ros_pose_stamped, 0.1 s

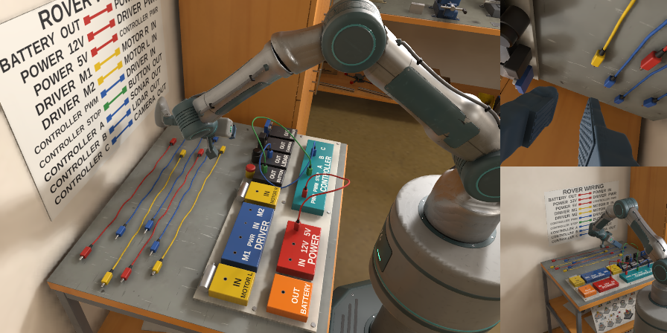R 668 -136 103, 0 -77 -64, 100 5 -6, 26. Base. Camera 391 710 726, 16 -75 -65, -97 -25 5
pose: {position: {x: 0.6684, y: -0.1358, z: 0.1026}, orientation: {x: 0.614, y: 0.666, z: -0.312, w: 0.286}}
gripper: {position: 0.0264}
base: {forward: 0.0000, left: 0.0000, turn_left: 0.000}

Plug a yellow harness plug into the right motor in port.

pose: {position: {x: 0.6786, y: -0.1386, z: 0.0642}, orientation: {x: 0.614, y: 0.620, z: -0.351, w: 0.341}}
base: {forward: 0.0002, left: 0.0001, turn_left: 0.000}
